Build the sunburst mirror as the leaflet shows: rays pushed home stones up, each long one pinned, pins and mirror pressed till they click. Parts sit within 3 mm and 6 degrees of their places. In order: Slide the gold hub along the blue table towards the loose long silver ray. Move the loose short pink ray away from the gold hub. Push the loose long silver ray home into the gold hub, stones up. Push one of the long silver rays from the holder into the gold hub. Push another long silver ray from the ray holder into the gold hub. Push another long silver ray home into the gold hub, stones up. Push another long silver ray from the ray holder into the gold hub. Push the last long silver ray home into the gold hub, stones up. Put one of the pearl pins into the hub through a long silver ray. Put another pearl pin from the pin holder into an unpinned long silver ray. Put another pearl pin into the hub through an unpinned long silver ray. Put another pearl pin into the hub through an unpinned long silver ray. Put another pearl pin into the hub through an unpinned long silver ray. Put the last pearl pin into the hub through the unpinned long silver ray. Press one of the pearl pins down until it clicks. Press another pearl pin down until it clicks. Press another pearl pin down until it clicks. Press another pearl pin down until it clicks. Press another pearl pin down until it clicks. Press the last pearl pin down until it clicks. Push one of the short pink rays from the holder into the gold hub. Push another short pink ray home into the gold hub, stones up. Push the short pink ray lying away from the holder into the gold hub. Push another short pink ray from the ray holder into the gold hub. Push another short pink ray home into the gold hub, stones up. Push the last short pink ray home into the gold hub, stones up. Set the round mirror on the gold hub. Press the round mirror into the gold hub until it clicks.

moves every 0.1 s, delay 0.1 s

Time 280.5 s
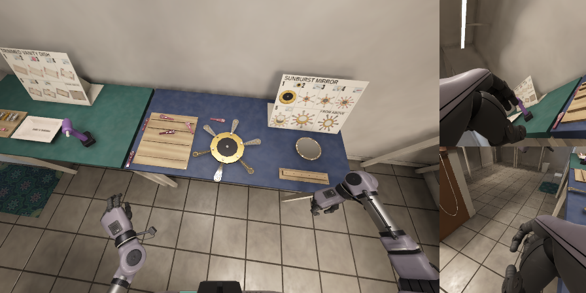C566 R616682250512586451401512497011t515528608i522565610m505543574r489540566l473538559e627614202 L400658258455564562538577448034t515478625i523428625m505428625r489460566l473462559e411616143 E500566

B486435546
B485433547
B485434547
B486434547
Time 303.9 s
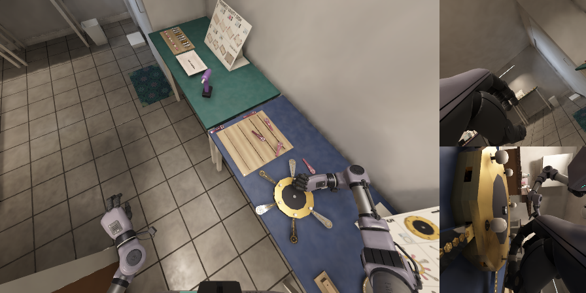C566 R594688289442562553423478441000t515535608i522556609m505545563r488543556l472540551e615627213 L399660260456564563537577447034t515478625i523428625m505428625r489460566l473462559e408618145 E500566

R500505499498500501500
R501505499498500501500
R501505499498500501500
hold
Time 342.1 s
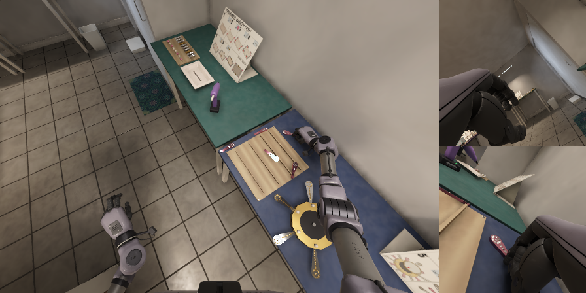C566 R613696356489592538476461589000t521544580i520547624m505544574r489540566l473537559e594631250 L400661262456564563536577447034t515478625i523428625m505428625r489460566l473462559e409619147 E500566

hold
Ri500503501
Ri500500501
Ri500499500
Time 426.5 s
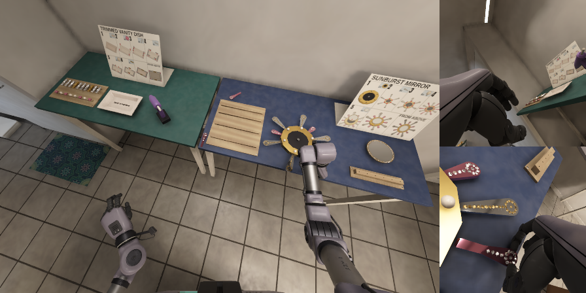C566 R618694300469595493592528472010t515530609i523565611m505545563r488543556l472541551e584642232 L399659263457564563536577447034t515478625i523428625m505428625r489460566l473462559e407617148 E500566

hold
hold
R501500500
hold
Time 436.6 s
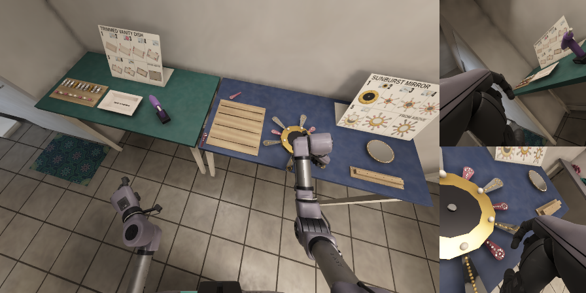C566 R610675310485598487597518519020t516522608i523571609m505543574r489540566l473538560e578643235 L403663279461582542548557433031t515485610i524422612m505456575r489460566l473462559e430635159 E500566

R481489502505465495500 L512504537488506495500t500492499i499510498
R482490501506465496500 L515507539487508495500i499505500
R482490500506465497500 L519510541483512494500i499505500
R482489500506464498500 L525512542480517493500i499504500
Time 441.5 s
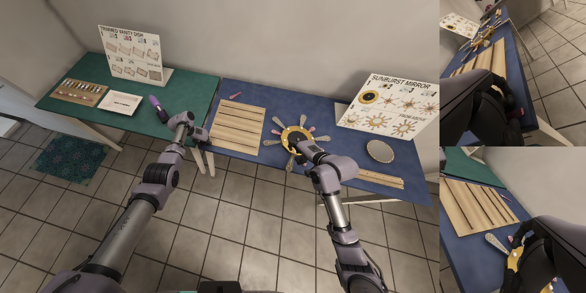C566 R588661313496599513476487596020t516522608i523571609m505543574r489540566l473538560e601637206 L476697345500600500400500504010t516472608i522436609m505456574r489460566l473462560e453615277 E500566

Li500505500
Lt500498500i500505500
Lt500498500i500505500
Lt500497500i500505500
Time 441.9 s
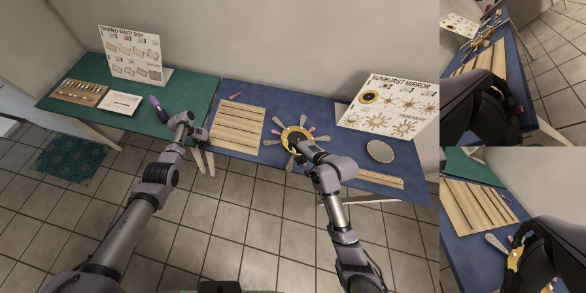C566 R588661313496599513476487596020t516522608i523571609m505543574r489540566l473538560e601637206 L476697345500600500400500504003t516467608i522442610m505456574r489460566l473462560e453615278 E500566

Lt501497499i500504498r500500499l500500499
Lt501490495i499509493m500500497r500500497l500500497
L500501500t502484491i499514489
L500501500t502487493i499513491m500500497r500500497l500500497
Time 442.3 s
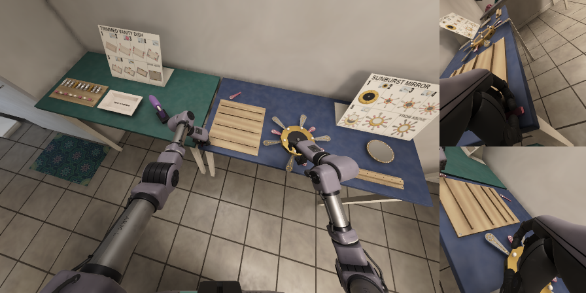C566 R588661313496599513476487596020t516522608i523571609m505543574r489540566l473538560e601637206 L476697345500600500400500504000t516466608i522444610m505456573r489460565l473462559e453615278 E500566

L500501500t501492496i499509495m500500497r500500497l500500498
Lt501490495i499510493m500500497l500500498
Lt502488494i499512492m500500497r500500497l500500498
Lt502486493i499513491m500500497l500499498
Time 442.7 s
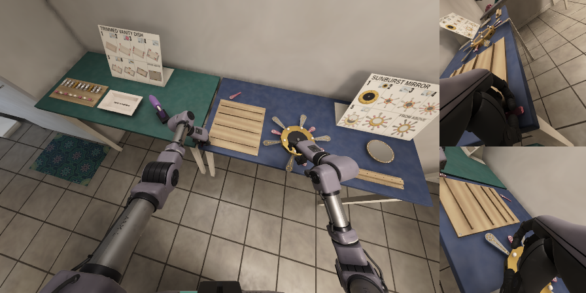C566 R588661313496599513476487596020t516522608i523571609m505543574r489540566l473538560e601637206 L476697345500600500400500504000t515466608i522444609m505456569r489460561l473462555e453614278 E500566

Lt503485492i499515490m500500497r500499497l500499498
Lt503484492m500500497r500499497l500499498
Lt503482491i499517489m500500497l500499498
L500500500m500499498r500499498
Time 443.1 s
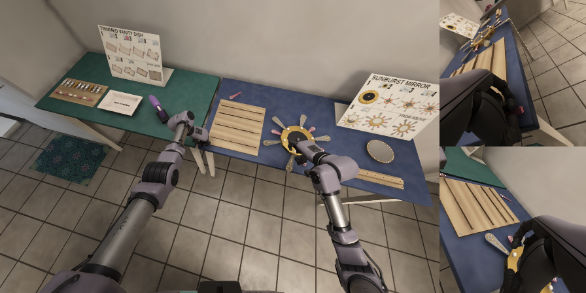C566 R588661313496599513476487596020t516522608i523571609m505543574r489540566l473538560e601637206 L476697345500600500400500504000t515466608i522444609m505456565r488459558l473461553e453614278 E500566

L500496500
L500491500
L501486499t503486492i499515490m500499499r500499500l500499499
L502482500t502491496i499511493r500499499
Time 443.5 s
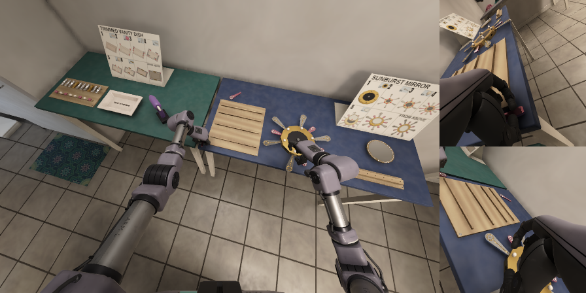C566 R588661313496599513476487596020t516522608i523571609m505543574r489540566l473538560e601637206 L475695345500600500400500504000t515465608i522444610m505455563r488458556l472461551e453617276 E500566

L509482503t502492496i499510493r500499500
L518482506t502493497i500509494
L527481508
L529482509i499508495
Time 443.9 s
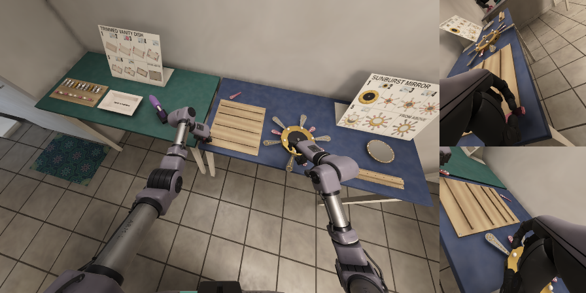C566 R588661313496599513476487596020t516522608i523571609m505543574r489540566l473538560e601637206 L480687346500600500400500504001t515466608i522445610m505455563r488457555l472460551e456619274 E500566

L525484508
L517489506
L510494503
L504497501
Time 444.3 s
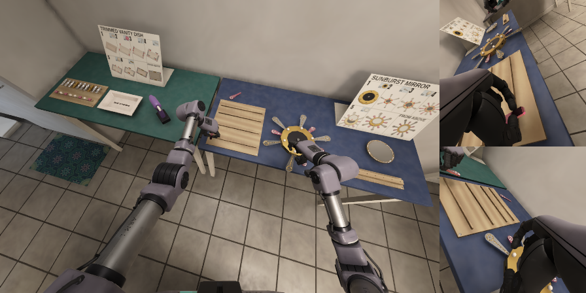C566 R588661313497599513476487596020t516522608i523571609m505543574r489540566l473538560e601637206 L490681349500600499400500504001t515466608i522445610m505455563r488457556l472460551e462613277 E500566

hold
hold
L500495500
L500488500
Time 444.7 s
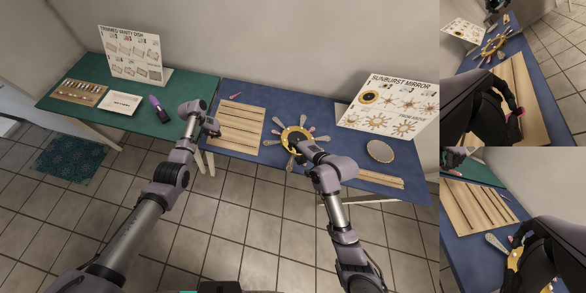C566 R588661313496599513476487596020t516522608i523571609m505543574r489540566l473538560e601637206 L491680350500600500400500504001t515466608i522445610m505455563r488457556l472460551e462613277 E500566

L500481500
L500479500
L500483500
L500491500t502492496
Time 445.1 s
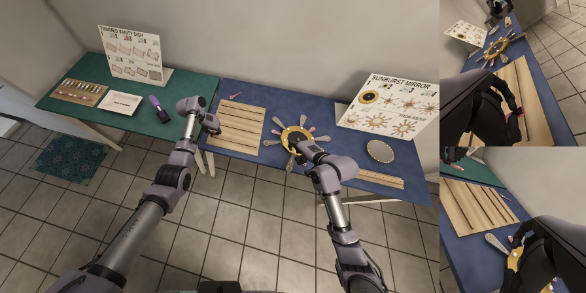C566 R588661313496599513476487596020t516522608i523571609m505543574r489540566l473538560e601637206 L491673350500600500400500504001t515466608i522445610m505455562r488457556l472460551e463615275 E500566

L499496500
hold
hold
hold
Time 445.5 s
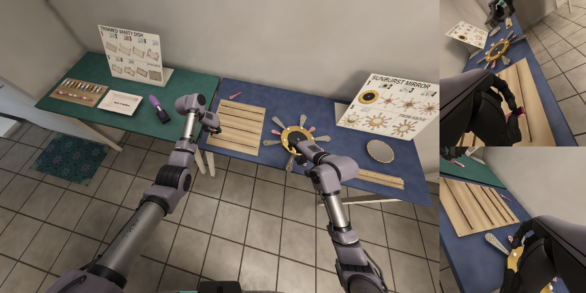C566 R588661313496599513476487596020t516522608i523571609m505543574r489540566l473538560e601637206 L491670350500600500400500504001t515466608i522445610m505455562r488457556l472460551e463615275 E500566

hold
B502496499
B504489496
B508480493
B511473491
B513466489
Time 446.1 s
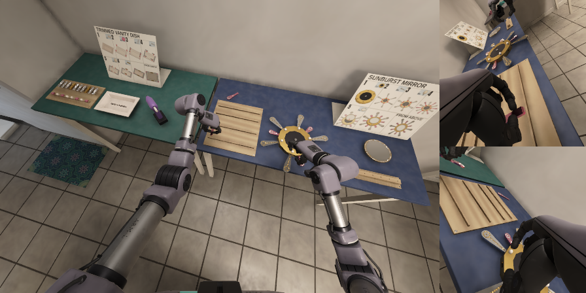C566 R589663313496599513475487596020t516522608i523571609m505543574r489540566l473538560e604640206 L491672348500600500400500502001t515466608i522445610m505455562r488457556l472460551e465617273 E500566

B516460487
B518454485
B520448483
B522444482
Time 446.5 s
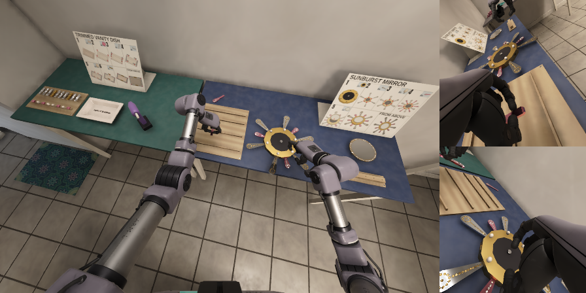C566 R589663312496599513476487596020t516522608i523571609m505543574r489540566l473538560e603640205 L492672349500600500400500504001t515466608i522445610m505455562r488457556l472460551e465617274 E500566

B523441481
B524438479
B524436479
B525434478
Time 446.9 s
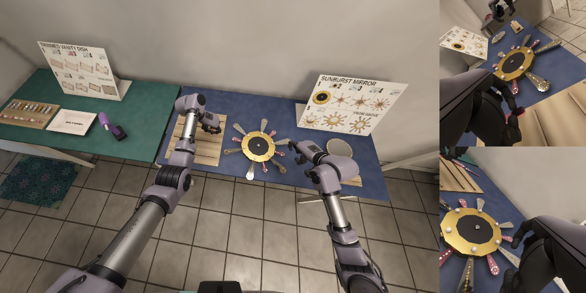C566 R592664312496599513476486596020t516522608i523571609m505543574r489540566l473538560e605640204 L495673349500600500400500504001t515466608i522445610m505455562r488457556l472460551e467618274 E500566

B525435479
B524438479
B523440480
B522444482
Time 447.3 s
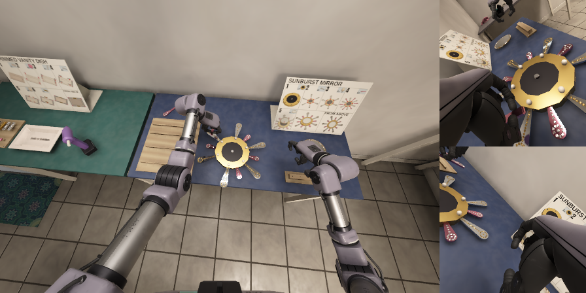C565 R588664315496599513476486596020t516522608i523571609m505543574r489540566l473538560e602640207 L492673352500600500400500504001t515466608i522445610m505455562r488457556l472460551e464618277 E500566

B520448483
B519452484
B516458486
B514464488
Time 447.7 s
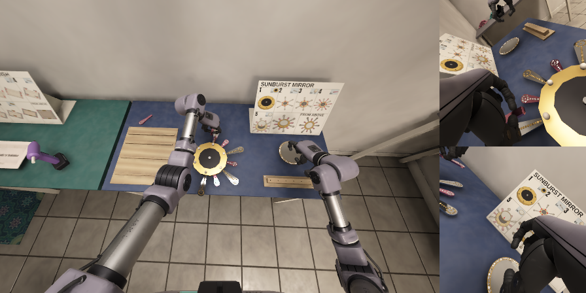C566 R591665314497599513476487596020t516522608i523571609m505543574r489540566l473538560e604641206 L494674350500600500400500504001t515466608i522445610m505455562r488457556l472460551e466619276 E500566

B511472490
B509479493
B506487496
B502494498
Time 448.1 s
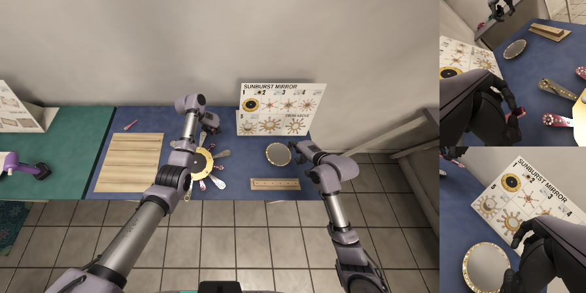C566 R588663313496599513474487596020t516522608i523571609m505543574r489540566l473538560e604639205 L491672347500600500400500501001t515466608i522445610m505455562r488457556l472460551e464617272 E500566

hold
hold
hold
hold
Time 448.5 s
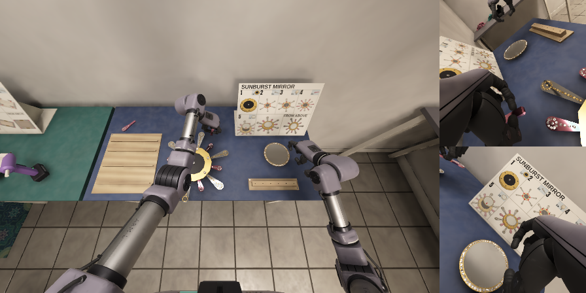C566 R585663312496599513475487596020t516522608i523571609m505543574r489540566l473538560e600640205 L487673347500600499400500502001t515466608i522445610m505455562r488457556l472460551e461617272 E500566

hold
L495501499502498498500
L489503498504495496500
L478506493507491494500
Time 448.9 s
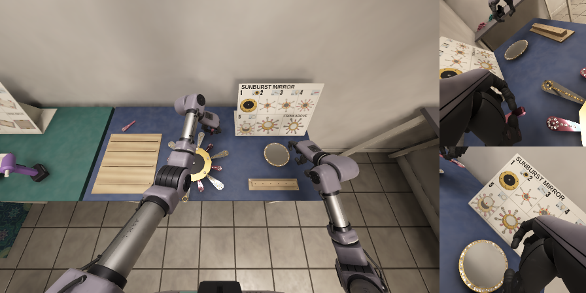C566 R585663313496599513475487596020t516522608i523571609m505543574r489540566l473538560e600640205 L487673348501600501400501501001t515466608i522445610m505455562r488457556l472460551e460619271 E500566

L468507490511486493500
L457510488511480494500t503490495i499509495
L449511489507476496500t503488494i499511494
L447510495497475501500t504486492i499513492
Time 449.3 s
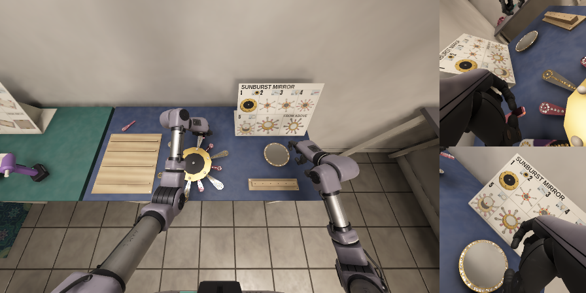C566 R585663312496599513475487596020t516522608i523571609m505543574r489540566l473538560e600640205 L474676344508598516402511481001t515466608i522445610m505455562r488457556l472460551e452636256 E500566

L450509500488478505500t504484491i499514491
L463506504486484504500t504483490i499516489
L477504504489490502500t504484491i499514490
L490502502494496501500t504485492i499513491
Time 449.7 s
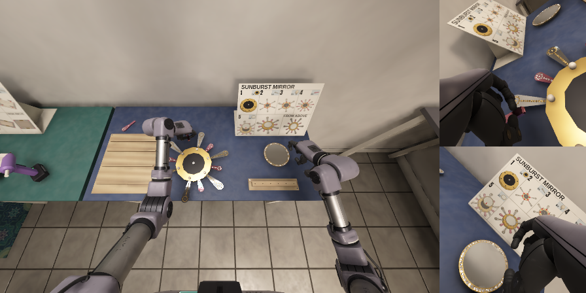C566 R585663313496599513475487596020t516522608i523571609m505543574r489540566l473538560e600640205 L453679343501600505413503450001t515465608i522445610m505455562r488457556l472460551e441640252 E500566

Lt503490495i499509495
L499500500t503492495i499508495
hold
hold
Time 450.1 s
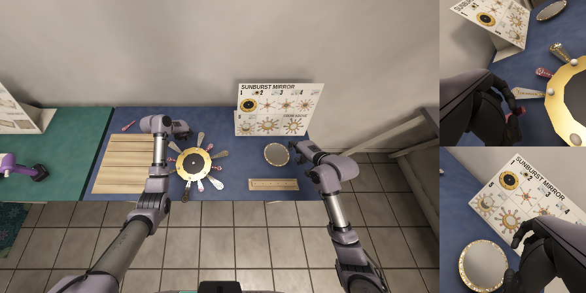C566 R585663312496599513475487596020t516522608i523571609m505543574r489540566l473538560e600640205 L450680343500600500415500447001t515466608i522445610m505455562r488457556l472460551e440638254 E500566

hold
L501506500
L501514500
L500523500
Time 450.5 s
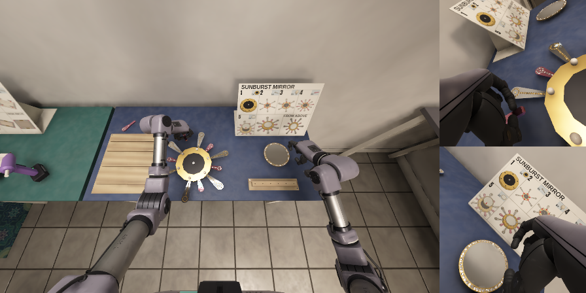C566 R585663313496599513475487596020t516522608i523571609m505543574r489540566l473538560e600640205 L450681343500600500415500447001t515466608i522445610m505455562r488457556l472460551e440638254 E500566

L500527500
L500524500
L500517500t503491496
L500514500
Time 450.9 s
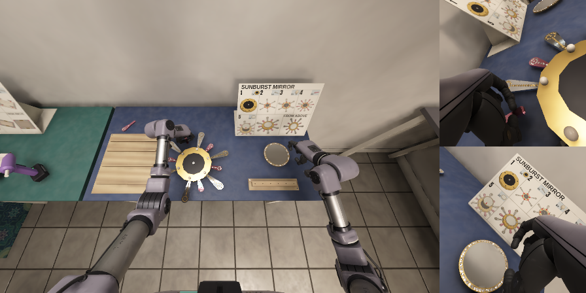C566 R585663312496599513475487596020t516522608i523571609m505543574r489540566l473538560e600640205 L450691343500600500415500447001t515466608i522445610m505455562r488457556l472460551e440638254 E500566

L500513500
L500512500
L500510500
L500506500
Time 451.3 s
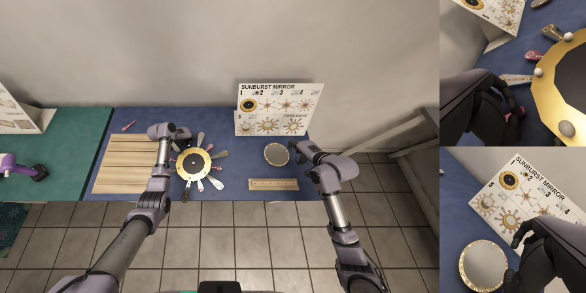C566 R585663312496599513475487596020t516522608i523571609m505543574r489540566l473538560e600640205 L450697343500600500415500447001t516466608i522445610m505455562r488457556l472460551e440638255 E500566

hold
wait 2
L500502499t502490495i499509494
L500504500t502488494i499511493
L500500500t503486493i499513492
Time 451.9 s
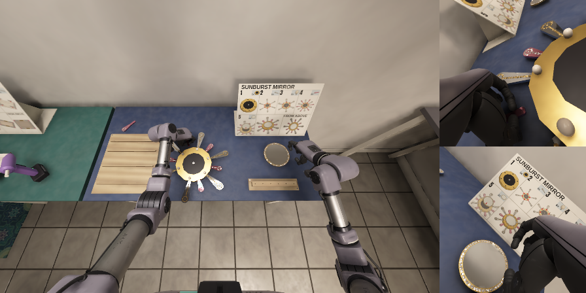C566 R585663313496599513475487596020t516522608i523571609m505543574r489540566l473538560e600640205 L450699344500600500415500447001t516466608i522445609m505455562r488457556l472460551e440638255 E500566

Lt503485493
hold
Lt503485492i499513491
hold
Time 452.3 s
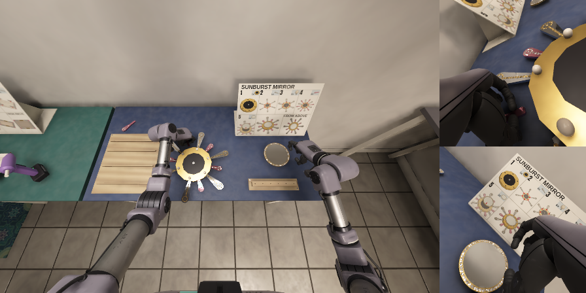C566 R585663312496599513475487596020t516522608i523571609m505543574r489540566l473538560e600640205 L450699344500600500415500447001t516466608i522445610m505455562r488457556l472460551e440638255 E500566

hold
Lt502489495i499510494
Lt501497499i500503499
Lt500501500i500499500
hold
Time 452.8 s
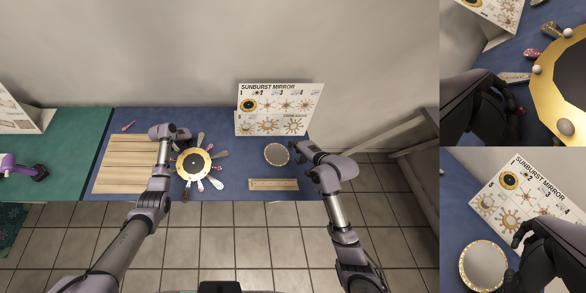C566 R585663312496599513475487596020t516522608i523571609m505543574r489540566l473538560e600640205 L450699344500600500415500447001t516466608i522445610m505455562r488457556l472460551e440638255 E500566

Lt500502500i500498500
Lt500503500i500496500m500501503r500501502l500501502
Lt500506500i501493500m500501506r500501505l500501504
Lt500506500i501492500r500501505l500501504
Lt500504500m500500506r500501505l500501505
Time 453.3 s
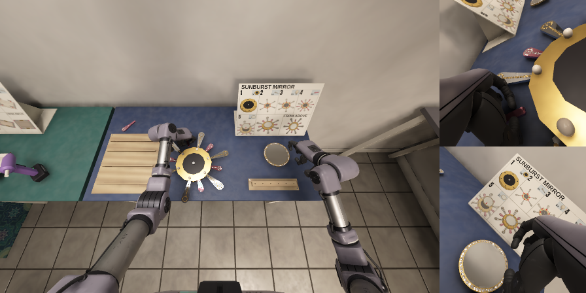C566 R585663312496599513475487596020t516522608i523571609m505543574r489540566l473538560e600640205 L450699344500600500415500447008t516471608i522439610m505456567r488458559l472461553e440638255 E500566

Lt500501500m500500505r500501505l500501504
L500498499m500501505r500501504l500501504
L500493499r500501503
L500486500
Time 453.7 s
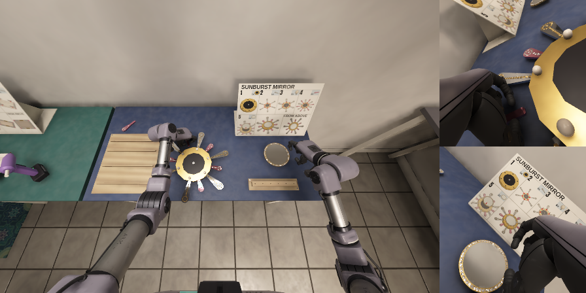C566 R585663312496599513475487596020t516522608i523571609m505543574r489540566l473538560e600640205 L450698343500600500415500447012t516473608i523435610m505456573r489459565l473462559e440638255 E500566

L500476501r500501501
L500472500
L500476500
L500484500
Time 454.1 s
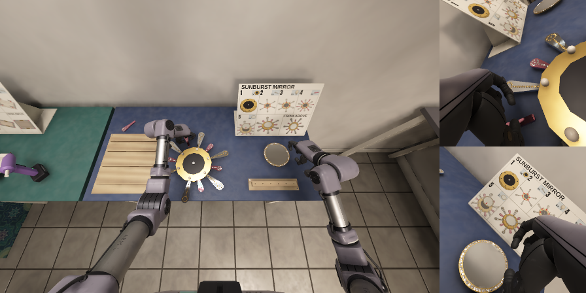C566 R585663312496599513475487596020t516522608i523571609m505543574r489540566l473538560e600640205 L450688343500600500415500447012t516473608i523435610m505457574r489460566l473462559e440638254 E500566

L500492500
hold
hold
hold
L499496501t500502500i500498500
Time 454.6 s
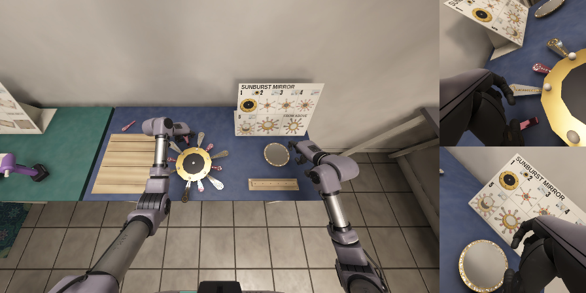C566 R585663312496599513475487596020t516522608i523571609m505543574r489540566l473538560e600640205 L450685343500600500415500447012t516473608i523435610m505457574r489460566l473462559e440638254 E500566

L498493502500499500500t500505500i501494500
L492494505500495500500t500507500i501493500
L484498509500490500500
L476502515500485500500
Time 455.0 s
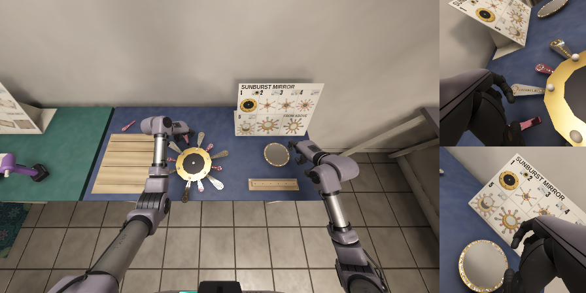C566 R585663312496599513475487596020t516522608i523571609m505543574r489540566l473538560e600640205 L449683344500600500417500444019t516477608i523429610m505457574r489460566l473462559e439638254 E500566

L472504518500483500500
L476504515500485500500
L485502509500490500500
L493501504
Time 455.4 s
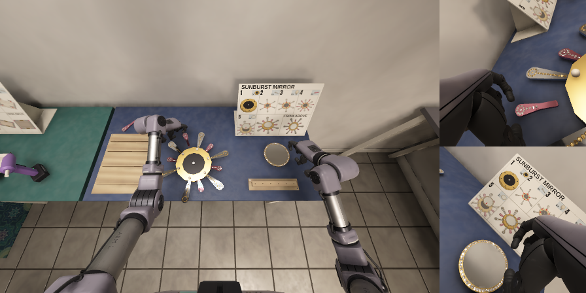C566 R585663313496599513475487596020t516522608i523571609m505543574r489540566l473538560e600640205 L438684351500600499431500427023t516480608i523427610m505457574r489460566l473462559e434636257 E500566

hold
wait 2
L500500500
B500501499
B499509492
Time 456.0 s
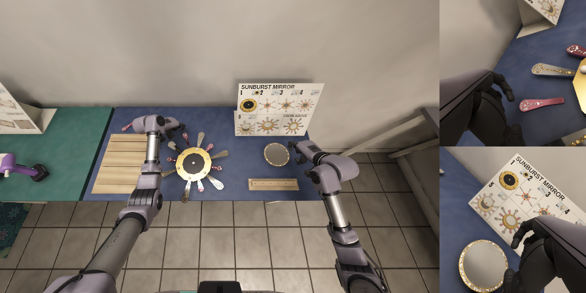C566 R585663312496599513475487596020t516522608i523571609m505543574r489540566l473538560e600640205 L436684352500600500434500425023t516480608i523427610m505457574r489460566l473462559e433636257 E500566

B498523478
B496538463
B496549453
B496555448
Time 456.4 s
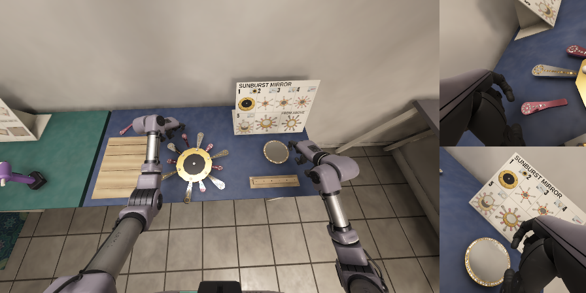C566 R587663311496599513475487596020t516522608i523571609m505543574r489540566l473538560e601639203 L438684351500600500434500425023t516480608i523427610m505457574r489460566l473462559e435635256 E500566

B496554448
B496547454
B497537463
B498521479
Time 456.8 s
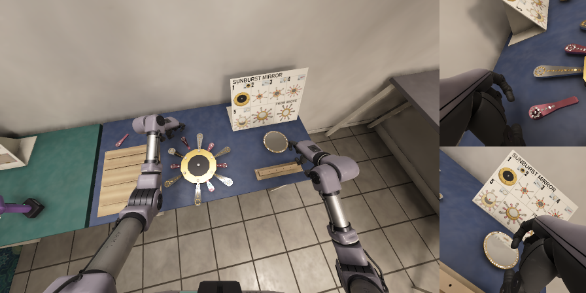C566 R587663312496599513476486596020t516522608i523571609m505543574r489540566l473538560e601639204 L439684353500600499433500426023t516480608i523427610m505457574r489460566l473462559e435635259 E500566

hold
hold
hold
hold
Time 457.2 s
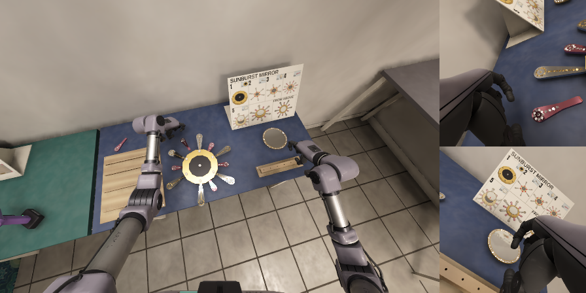C567 R587663309496599513474487596020t516522608i523571609m505543574r489540566l473538560e603640202 L438684348500600500435500424023t516480608i523427610m505457574r489460566l473462559e436635253 E500566

hold
hold
L503505499
L505511498
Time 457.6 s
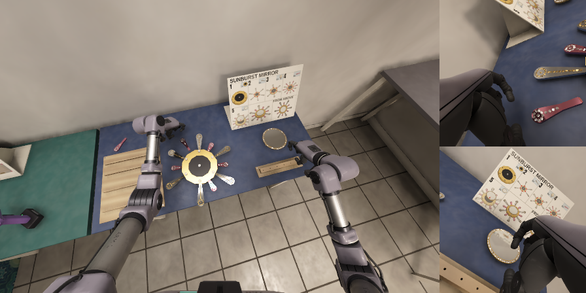C567 R587663309496599513474487596020t516522608i523571609m505543574r489540566l473538560e603640202 L438684348500600500435500424023t516480608i523427610m505457574r489460566l473462559e436635253 E500566

L509518495
L510521495
L509522496
L506519497
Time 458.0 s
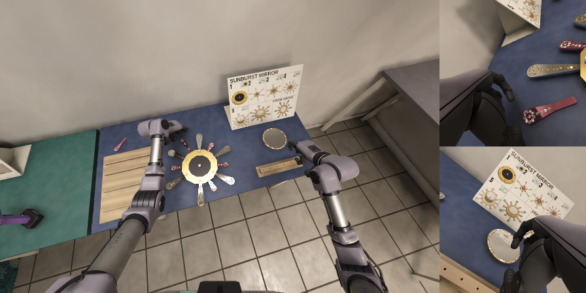C567 R587663309496599513474487596020t516522608i523571609m505543574r489540566l473538560e603640202 L441691347500600499434500424023t516480608i523427610m505457574r489460566l473462559e438637252 E500566

L502515498
L500512499
L500506501
hold
